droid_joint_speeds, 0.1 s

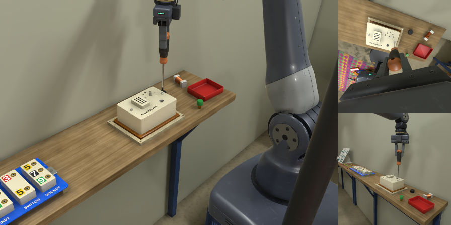R joints -1 30 67 0 83 140, 543 4 260, -2 -1 -100, 65 -76 -1, 31. Torso joints 525. Base. Camera -242 671 720, 61 -55 -57, -64 -76 4

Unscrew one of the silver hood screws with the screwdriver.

[0.00, 0.02, 0.07, 0.00, -0.10, 0.00, 0.80, 0.000, 0.000, 0.000, 0.00]
